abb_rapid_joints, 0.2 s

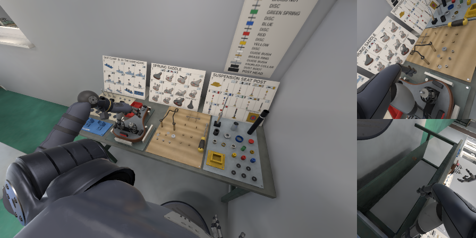R joints -50 12 -5 100 125 -31 135, 229 -164 702, 95 -2 -30, -5 98 -22, 96, tips 15 -12 123, 21 106 124, 4 106 125, -13 107 122, -28 104 102. L joints -33 46 49 113 77 -76 -31, 343 501 942, 0 0 -100, -94 34 0, 96, tips 15 13 123, 23 -106 124, 6 -106 125, -10 -40 66, -22 -39 60. Torso joints 739. Head 32 49. Camera 117 41 1448, 56 35 -75, 52 -85 0
T_ROB_R: MoveAbsJ [-50.0,11.9,-5.0,99.6,125.1,-31.2,134.7], vmax, fine, tool0;
T_ROB_R: g_MoveTo 96.0;
T_ROB_R: Set_thumb [15.0,-12.1,123.1];
T_ROB_R: Set_index [21.1,105.7,124.2];
T_ROB_R: Set_middle [4.0,106.3,125.3];
T_ROB_R: Set_ring [-12.5,106.7,121.6];
T_ROB_R: Set_little [-28.1,104.4,102.2];
T_ROB_L: MoveAbsJ [-33.3,46.0,48.7,113.4,77.3,-76.1,-31.0], vmax, fine, tool0;
T_ROB_L: g_MoveTo 96.0;
T_ROB_L: Set_thumb [15.2,12.7,122.9];
T_ROB_L: Set_index [23.2,-106.0,124.0];
T_ROB_L: Set_middle [6.4,-106.3,125.2];
T_ROB_L: Set_ring [-9.8,-39.8,66.2];
T_ROB_L: Set_little [-21.6,-38.9,59.6];
Set_torso [739.3];
Set_head [31.6,48.7];

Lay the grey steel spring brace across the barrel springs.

T_ROB_R: Set_thumb [14.9,-12.0,123.1];
T_ROB_R: Set_ring [-12.6,106.7,121.6];
T_ROB_L: MoveAbsJ [-32.9,46.5,48.2,114.3,76.7,-76.0,-29.1], vmax, fine, tool0;
T_ROB_L: Set_thumb [15.2,8.7,123.9];
T_ROB_L: Set_index [24.2,-98.0,125.0];
T_ROB_L: Set_middle [6.4,-102.3,125.2];
T_ROB_L: Set_ring [-9.9,-39.7,66.2];
T_ROB_L: Set_little [-21.4,-38.8,59.6];
